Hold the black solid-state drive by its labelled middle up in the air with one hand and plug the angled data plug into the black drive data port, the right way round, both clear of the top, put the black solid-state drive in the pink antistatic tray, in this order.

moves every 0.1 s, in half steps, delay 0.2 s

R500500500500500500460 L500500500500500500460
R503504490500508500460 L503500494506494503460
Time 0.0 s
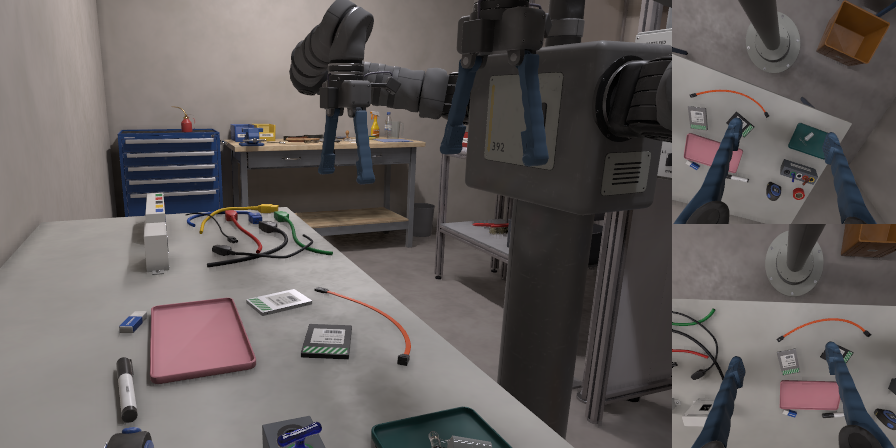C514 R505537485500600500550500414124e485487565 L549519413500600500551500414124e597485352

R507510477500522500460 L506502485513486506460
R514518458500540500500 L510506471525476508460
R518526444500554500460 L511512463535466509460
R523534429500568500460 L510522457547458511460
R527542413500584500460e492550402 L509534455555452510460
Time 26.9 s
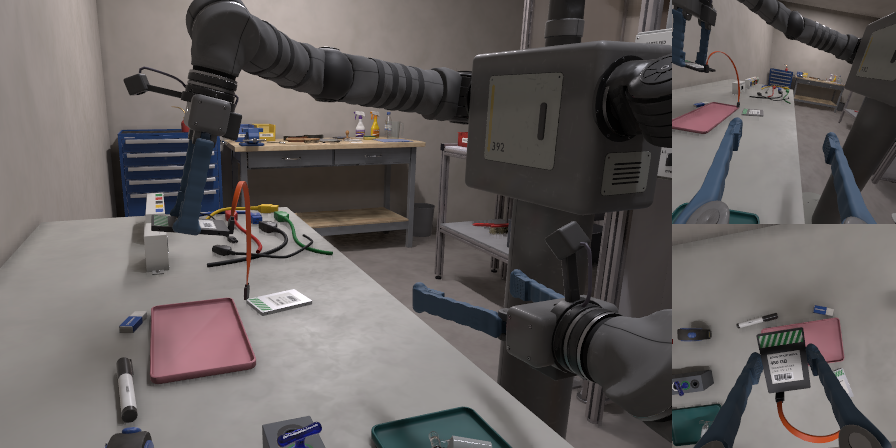C514 R448544422477597492467500594068e496491504 L540557397464509593593501537124e638516350

R500612500
R500616500
R500616500
R500612500
R500598500
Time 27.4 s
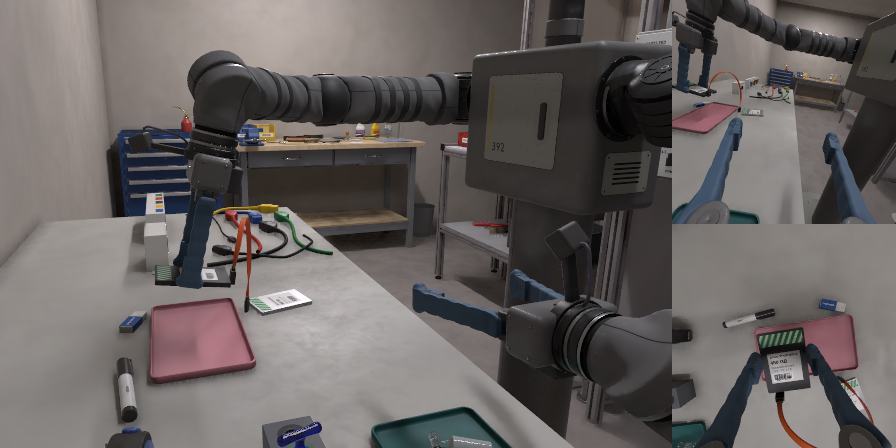C514 R448564422477597492467500594068e495504504 L540557397464509593593501537124e638516350

R502582500
R500558500
R500542500
R500530500
R500524500502500500500
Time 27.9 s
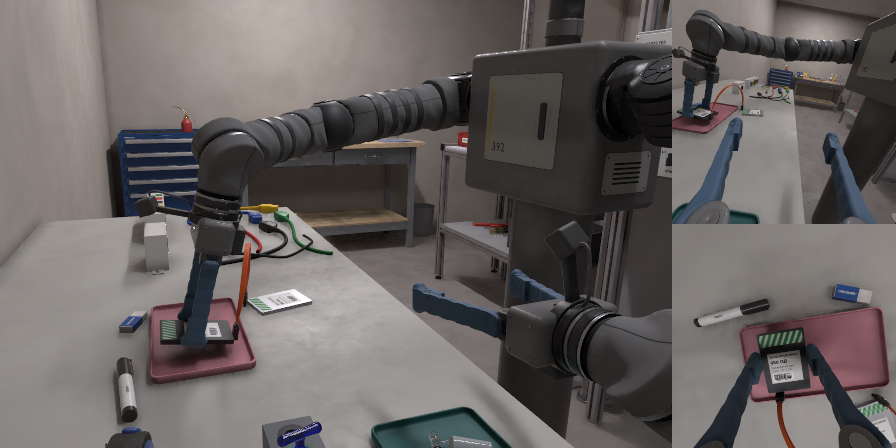C514 R448583422477597492467500594068e497515504 L540557397464509593593501537124e638516350

R500516500
R500510500502500500515
hold
hold
hold
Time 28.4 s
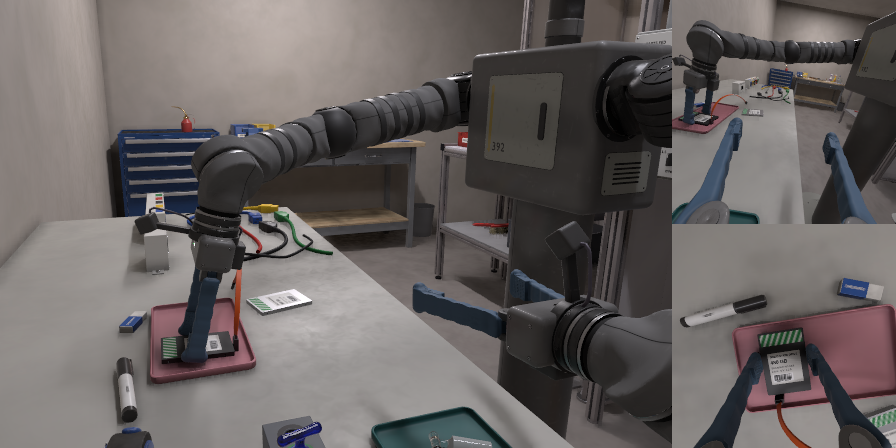C514 R448589422477597493467499594068e498517502 L540557397464509593593501537124e638516350

hold
hold
hold
hold
hold
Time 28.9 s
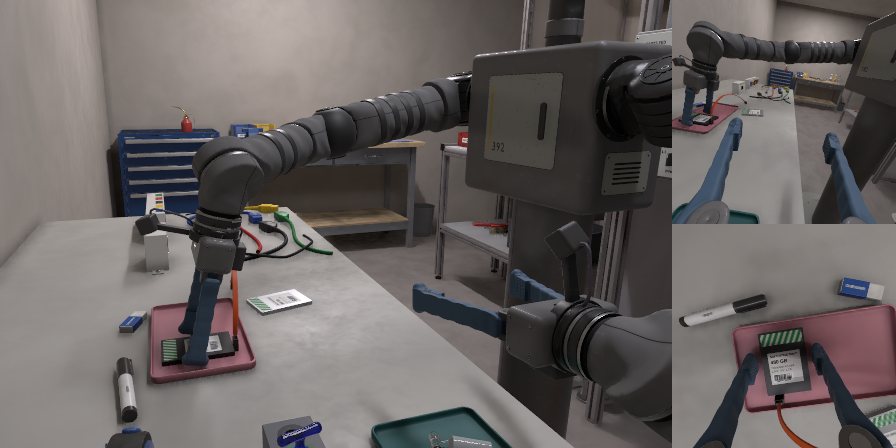C514 R448589422477597493467499594083e498518502 L540557397464509593593501537124e638516350

R504474503
R511446508500500500540
R520414515
R531398525e466452552
R542390532
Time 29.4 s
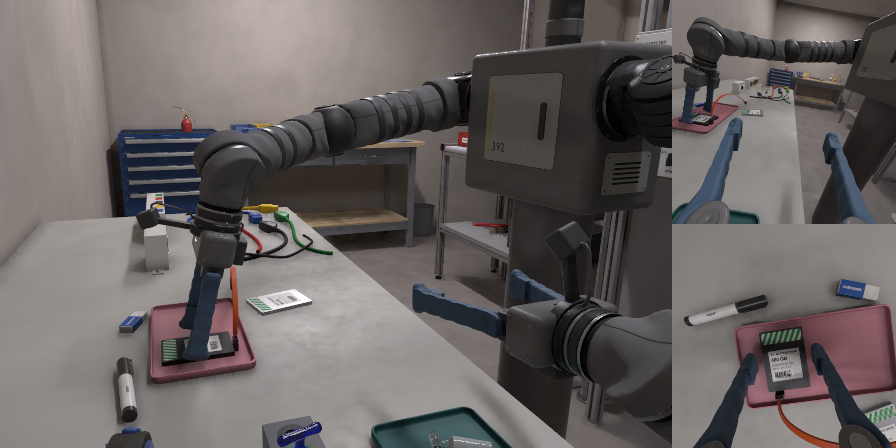C514 R449586422477597493467499594083e497516504 L540557397464509593593501537124e638516350

R549390540
R556392547
R561398553
R566404558
R570410563
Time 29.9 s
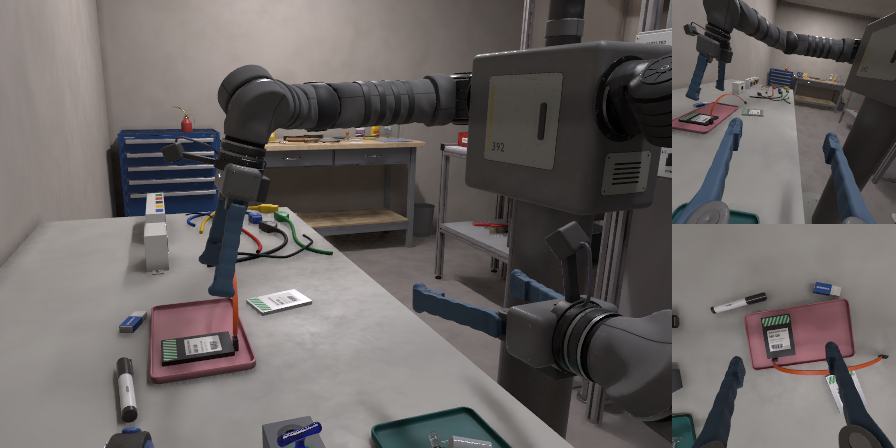C514 R457563429476597492467499594123e489504516 L540557397463509593593501537124e638516350

R568420563
R562432558
R543456539
R523478520
hold
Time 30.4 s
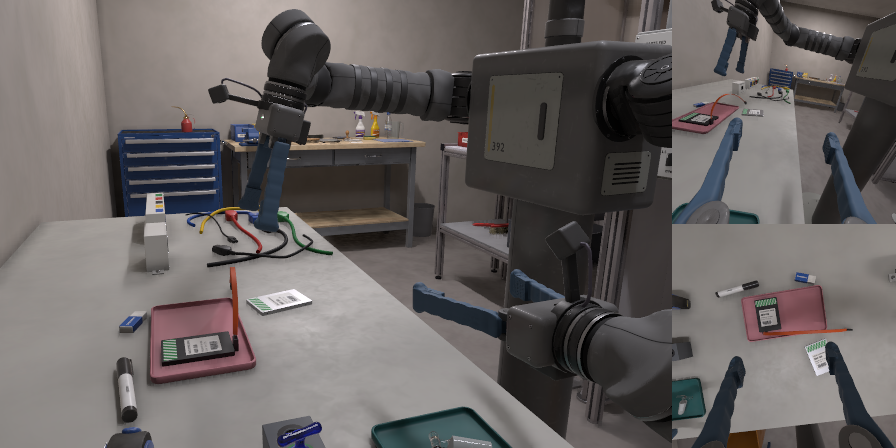C514 R471545442476597492467499594123e485492530 L540557397463509593593501537124e638516350

hold
hold
hold
R500500500
hold
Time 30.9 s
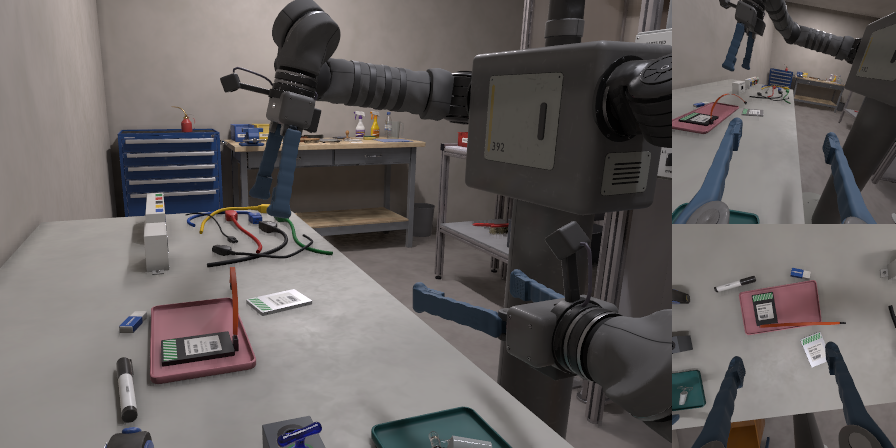C514 R474542444477597493467499594123e485490531 L540557397464509593593501537124e638516350

hold
hold
hold
hold
hold
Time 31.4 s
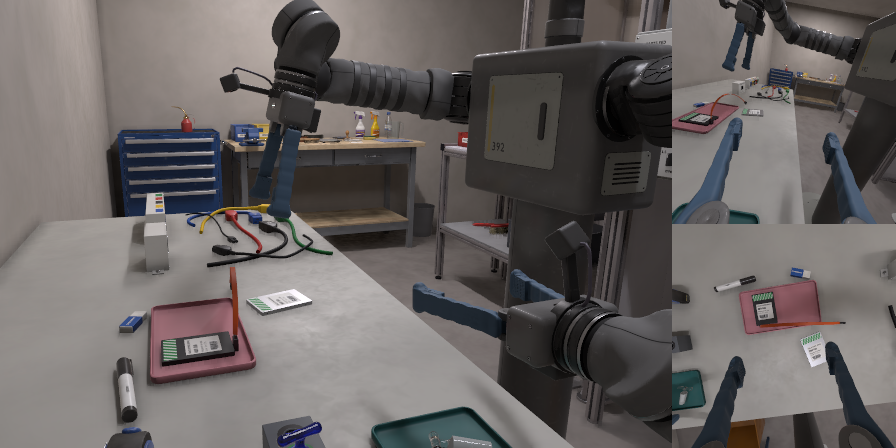C514 R474542444477597493467499594123e485490531 L540557397464509593593501537124e638516350

hold
hold
hold
hold
hold
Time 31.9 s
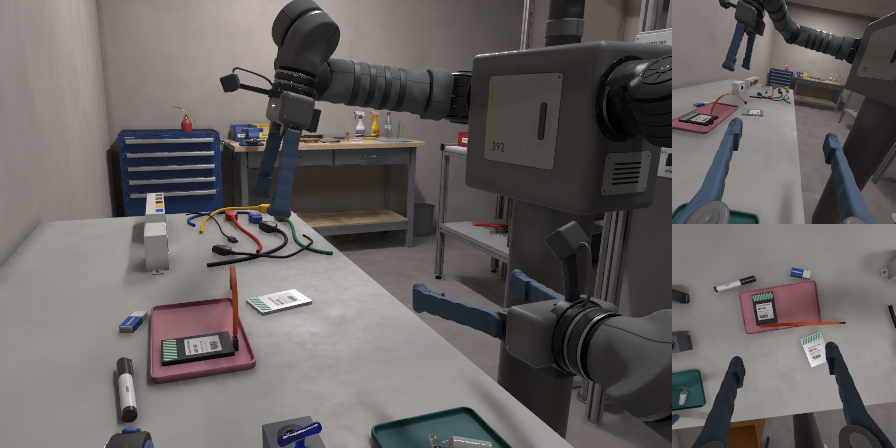C514 R474542444477597493467499594123e485490531 L540557397464509593593501537124e638516350

done
